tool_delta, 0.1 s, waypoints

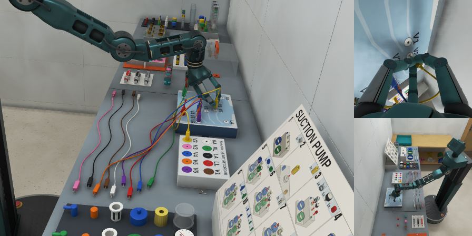R 195 631 1307, 57 76 -31, 58 -64 -51, 1, tips 0 -1 149, 10 6 150, -12 7 151. Base. Camera 705, 4 48 88, 100 -9 0

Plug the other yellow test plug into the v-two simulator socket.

R500498502499501500507t500504498i472491481m529489479 B500500500
